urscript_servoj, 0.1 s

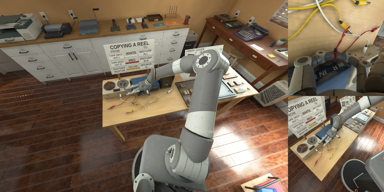R joints 11 54 41 101 -13 39 -104, 541 318 40, -14 48 -86, -35 79 50, 5, tips 0 -17 157, 30 126 155, 0 11 160, -30 126 155. Torso joints 773. Camera 9 168 811, 56 10 -82, 17 -98 0
servoj([0.1968, 0.9477, 0.7142, 1.7632, -0.2340, 0.6725, -1.8156])
rq_move(247)
set_thumb([0.000, -0.017, 0.157])
set_index([0.030, 0.126, 0.155])
set_middle([0.000, 0.011, 0.160])
set_ring([-0.030, 0.126, 0.155])
set_torso([0.773])

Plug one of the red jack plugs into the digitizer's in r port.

servoj([0.1802, 0.9649, 0.7071, 1.7141, -0.2447, 0.6949, -1.8211])
rq_move(255)
set_thumb([0.000, -0.002, 0.148])
set_index([0.030, 0.127, 0.154])
set_middle([0.000, -0.015, 0.142])
set_ring([-0.030, 0.126, 0.156])
